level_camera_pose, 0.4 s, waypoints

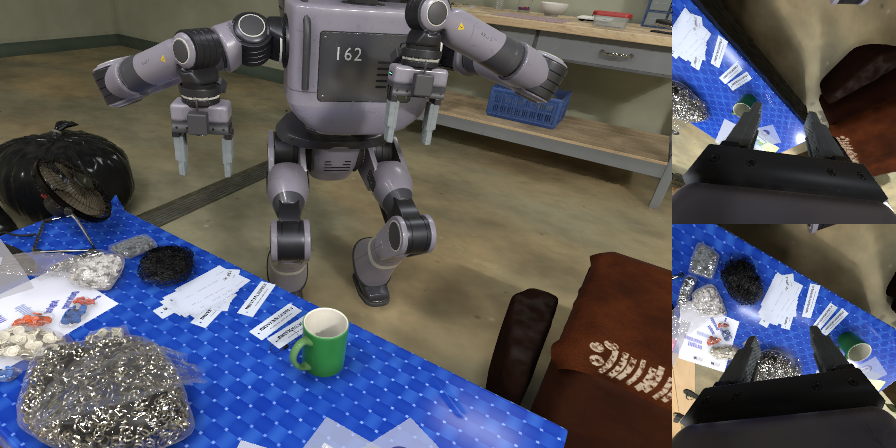R -217 349 793, 0 100 1, 100 0 6, 70. L 151 273 824, -3 99 -11, 99 4 12, 61. Camera 996, 3 49 87, 100 -7 0
R446587448500600501600500506070 L538568456497599489599504512061

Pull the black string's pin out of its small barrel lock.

R455603437500600502597501477014 L532577453487595471599511493018
